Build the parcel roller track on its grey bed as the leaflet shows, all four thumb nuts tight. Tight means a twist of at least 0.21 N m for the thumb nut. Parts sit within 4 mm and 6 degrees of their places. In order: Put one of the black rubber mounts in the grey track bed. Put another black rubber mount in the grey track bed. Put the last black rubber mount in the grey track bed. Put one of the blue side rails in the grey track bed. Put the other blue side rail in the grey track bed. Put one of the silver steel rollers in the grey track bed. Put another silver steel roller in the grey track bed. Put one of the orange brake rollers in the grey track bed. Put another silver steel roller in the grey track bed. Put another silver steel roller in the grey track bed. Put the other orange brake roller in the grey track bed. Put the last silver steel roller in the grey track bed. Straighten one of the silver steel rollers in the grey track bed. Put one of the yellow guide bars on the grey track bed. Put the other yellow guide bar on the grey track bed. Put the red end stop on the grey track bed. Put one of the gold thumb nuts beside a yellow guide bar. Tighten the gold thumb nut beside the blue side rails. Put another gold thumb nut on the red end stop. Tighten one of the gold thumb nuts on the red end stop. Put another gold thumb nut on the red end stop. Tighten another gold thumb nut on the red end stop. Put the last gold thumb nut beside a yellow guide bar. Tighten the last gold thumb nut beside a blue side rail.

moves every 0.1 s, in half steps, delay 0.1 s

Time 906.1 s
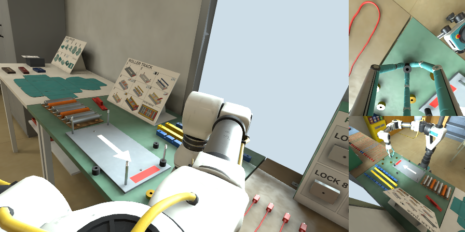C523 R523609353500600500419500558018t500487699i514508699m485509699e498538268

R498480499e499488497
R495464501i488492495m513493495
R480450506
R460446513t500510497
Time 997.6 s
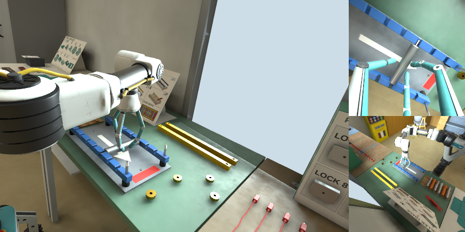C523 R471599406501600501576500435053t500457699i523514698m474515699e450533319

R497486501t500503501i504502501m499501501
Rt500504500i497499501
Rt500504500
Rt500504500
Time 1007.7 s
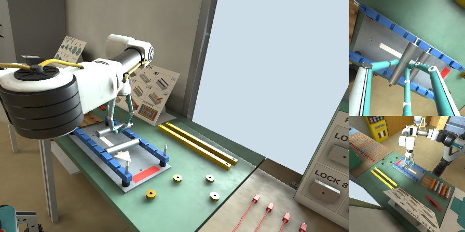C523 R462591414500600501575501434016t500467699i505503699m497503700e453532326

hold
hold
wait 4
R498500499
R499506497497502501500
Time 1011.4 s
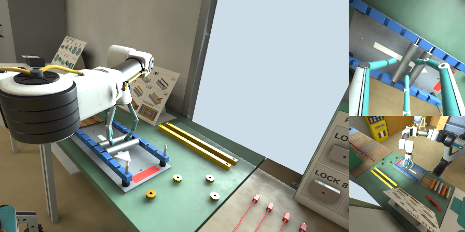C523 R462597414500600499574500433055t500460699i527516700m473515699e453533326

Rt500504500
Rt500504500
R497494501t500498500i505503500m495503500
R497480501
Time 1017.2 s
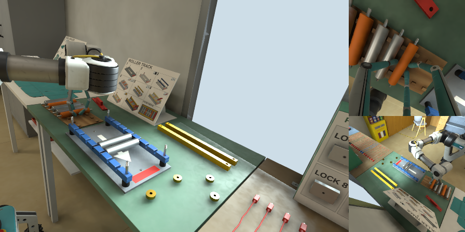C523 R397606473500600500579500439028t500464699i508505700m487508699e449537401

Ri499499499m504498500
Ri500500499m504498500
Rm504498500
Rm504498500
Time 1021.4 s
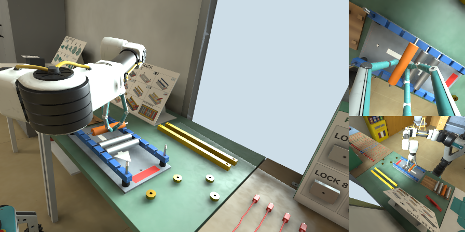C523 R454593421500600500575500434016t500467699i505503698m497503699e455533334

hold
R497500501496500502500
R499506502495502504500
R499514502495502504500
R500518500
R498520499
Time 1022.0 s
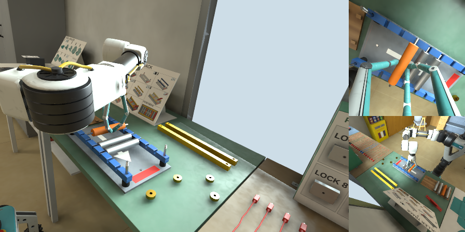C523 R454595422498600498574500433016t500467699i505503698m497503699e456534335

R498522499
R497520501
R497518501
R497514501
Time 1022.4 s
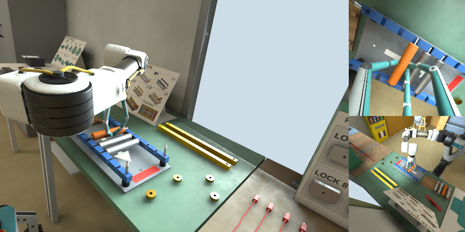C523 R454599421498600498574500433016t500467699i505503698m497503699e456535335

R496510500
hold
hold
hold
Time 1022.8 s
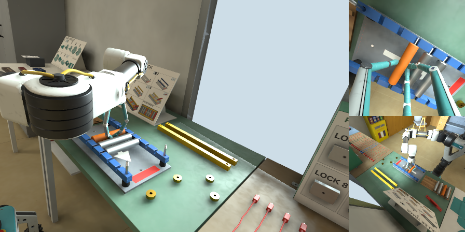C523 R454601421498600498574500433016t500467699i505503698m497503699e456536335

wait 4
R497498501t500508498i490494496m510494495
R496496502t500501500i500500501m500500501
Rt500499500i501500500m499500500
R493494503t500498500i501500500m499500500
R493494503t500498500i502500499m499500499
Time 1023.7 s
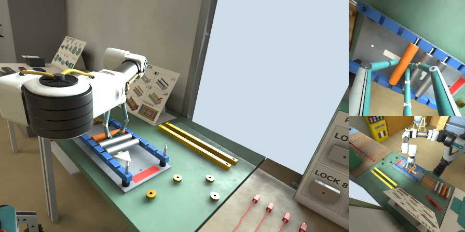C523 R454601422498600498574500433020t500465699i506505699m495505700e456536335

R493492503t500497500i502500499m498500499e500492500
R493488503t500493500i513506500m488505499
R493484503t500495501i521510501m480508500
R495482501t500498501i523511501m474511500
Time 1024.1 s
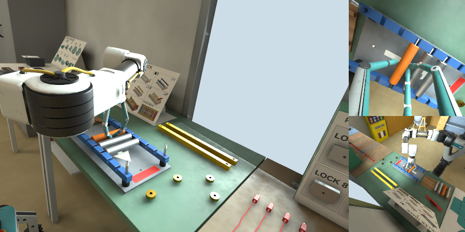C523 R453600422498600498574500433034t500459699i514509698m488508699e456534335

R497482501t500502500i510505500m487506500
Rt500503500i501501500m497502500
Rt500504500i497499500m504499501
Rt500504500
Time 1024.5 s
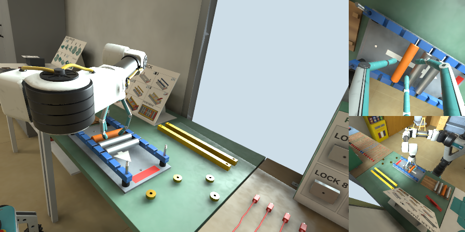C523 R453598422498600498574500433057t500461699i528516699m471516699e456534336

Rt500504500
Rt500504500
Rt500504500
R497494501t500504500
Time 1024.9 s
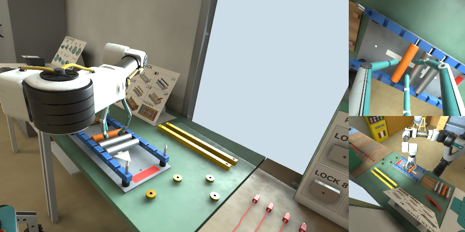C523 R453598422498600498574500433051t500466700i527516699m474515700e456534336

R497478501
R493462503t500498500i503502500m496502500
R480458514t500494500i505503500m494503500
R462464528
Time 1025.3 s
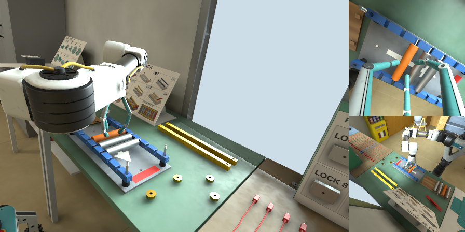C523 R453594423498600498574500433052t500467700i528517699m472516700e456532337

R437476551500498500500
R418482567501496498500
R404488578
R399490582501496498500e505488601
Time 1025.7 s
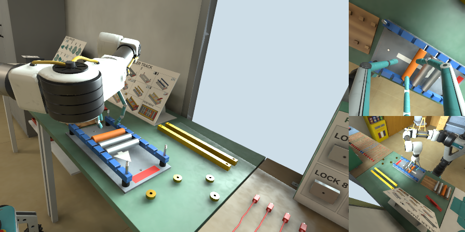C523 R442590432498600498575500434060t500463699i532518699m468518700e458531350

R398494584
R398496584
R398500584503498499500
R398502584503496499500
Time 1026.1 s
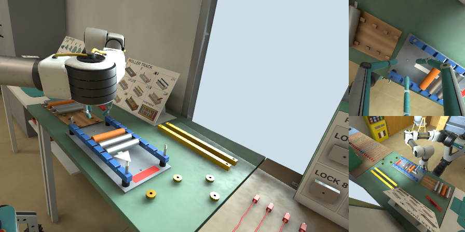C523 R425589447499600498576500435060t500463699i532518699m468518700e458529370

R398502581
R398504581503496499500
R399506582
R399508582503496499500
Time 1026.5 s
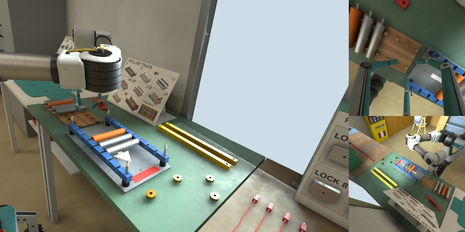C523 R408590463500600499578500437060t500463699i532518699m468518700e453529392

R406510574
R416512566
R438514549
R456514534503498499500
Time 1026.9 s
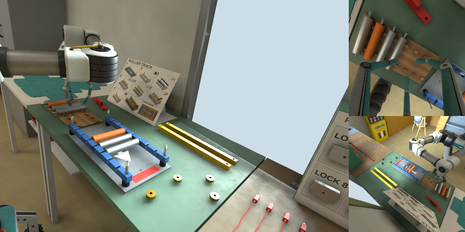C523 R392592476500600499579500438060t500463699i532518699m468518700e445530408

R478510517
R489504507
hold
R497498501500500500500
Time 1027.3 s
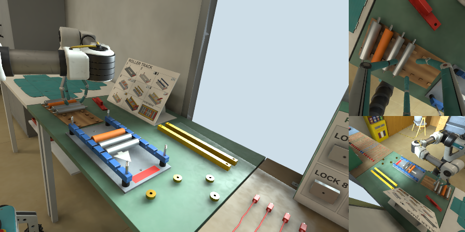C523 R388594479500600500579500439060t500463699i532518699m468518700e444531411

hold
hold
hold
R505514508
R511528516
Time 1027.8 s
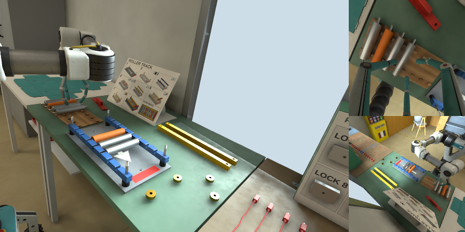C523 R389594480500600500579500439060t500463699i532518699m468518700e444531411

R511538516
R505536510
R500534504
R497530501
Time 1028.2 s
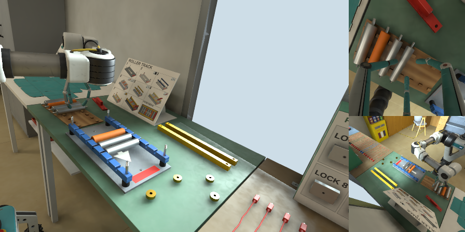C523 R391600482500600500579500439060t500463699i532518699m468518700e444534411

R497528501
R496526500
R497518501
hold
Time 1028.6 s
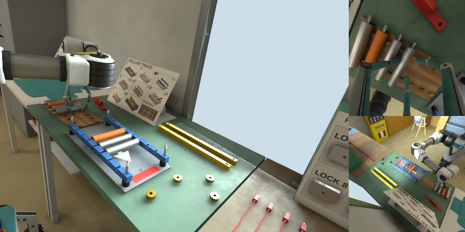C523 R391606482500600500579500439060t500463699i532518699m468518700e444537411

hold
Rt500502500i498499500m503499500
Rt500505500i496498500m505498500
Rm505497500
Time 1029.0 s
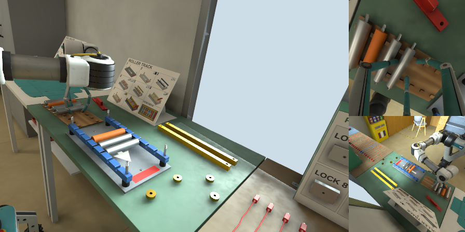C523 R391606482500600500579500439056t500466699i530518699m471517700e444537411

Rt500499500i496498500m505497500
Ri496498500m505497500
Ri496498500m505497500
Ri497498500m505497500
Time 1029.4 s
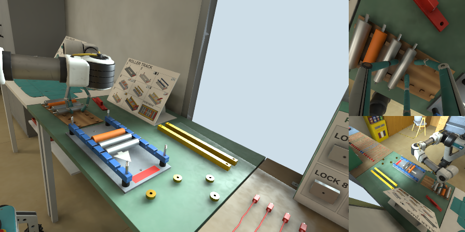C523 R391606482500600500579500439048t500465699i525515699m477513700e444537411

Ri497498500m505497500
Ri497498500m505497500
Ri497498500m505497500
Ri497498501m505497500
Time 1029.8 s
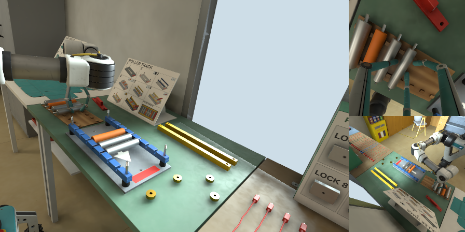C523 R391606482500600500579500439040t500465699i521513699m483510700e444537411

Ri497498501m505497500
Ri496498500m505497500
Ri495497500m505497500
Ri495497500m505497500
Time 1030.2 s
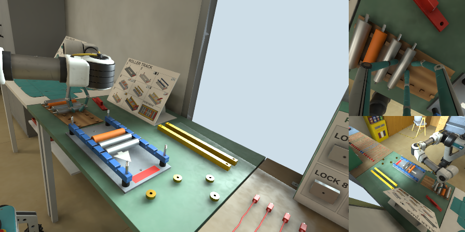C523 R391606482500600500579500439032t500464699i517510700m489506700e444537411

Ri496497500m505497500
Ri495497500m505497500
Ri495497500m505497500
Ri495497500m505497499
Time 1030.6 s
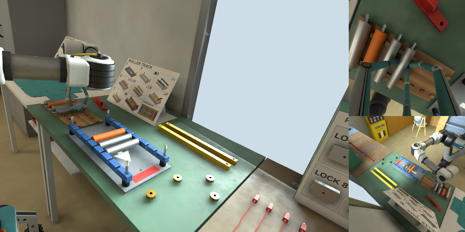C523 R391606482500600500579500439024t500464699i511506700m494504700e444537411

Ri495497500
Ri495497500
Ri495497500
Rt500503500i496498498m504496498
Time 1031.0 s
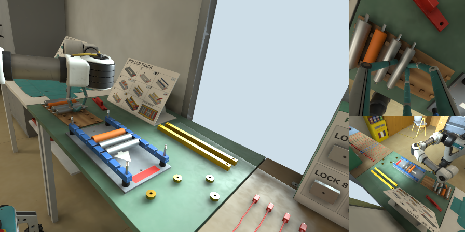C523 R391606482500600500579500439020t500464699i506504701m496504700e444537411

Rt500509498i489493494m512492494
Rt500516496i482489490m520488490
Rt500517496i479488490m522487489
Rt500517496m522487489
hold
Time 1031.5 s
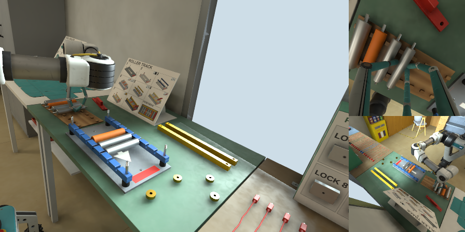C523 R391607482500600500579500439016t500467699i505503699m497503699e444537411

hold
R498478499
R498456499
R500432496
R506420490
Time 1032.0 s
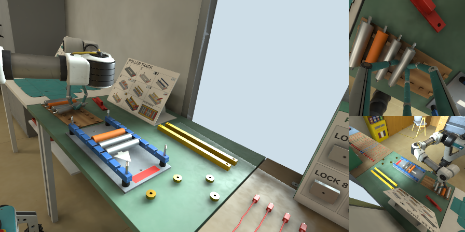C523 R391601482500600500579500439016t500467699i505503699m497503699e444534411

R525418473500502500500
R548426452
R568440434e545472417
R580454422500502500500e548480401
